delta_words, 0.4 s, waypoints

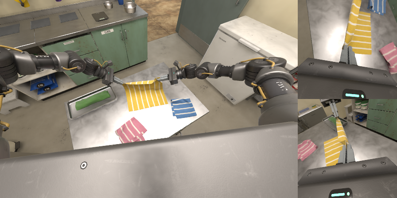R 76 562 482, -91 41 4, 4 0 100, 2. L -184 561 451, 66 74 8, 12 0 -99, 2. Base. Head -7 60. Camera 1535, 1 87 50, 100 -1 0

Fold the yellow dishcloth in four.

R right 2 down 1 near 4 tipaway 3 ccw 3 tipright 2 close 1 L right 2 near 6 tipaway 1 cw 1 tipleft 1 close 1 B500500500
